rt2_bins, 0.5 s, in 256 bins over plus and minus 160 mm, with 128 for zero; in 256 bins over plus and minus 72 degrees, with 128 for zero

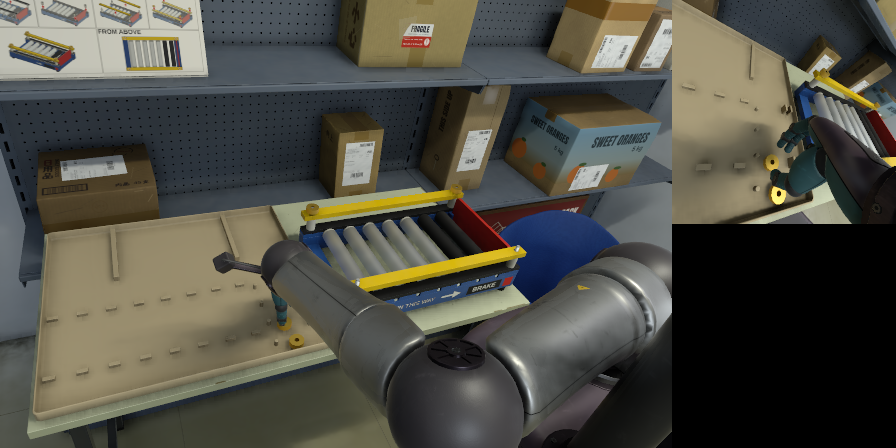R 409 309 54, 0 0 -100, 87 -50 0, 34, tips 15 23 124, 24 71 126, 7 71 125, -10 40 66, -22 39 60. Base. Camera -156 539 710, 71 -38 -59, -39 -91 13

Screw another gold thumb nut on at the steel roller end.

0 129 128 128 128 128 128 166 128 128 128 128 128 128 128 128 128 128 128 128 128 128 128 128 128 128
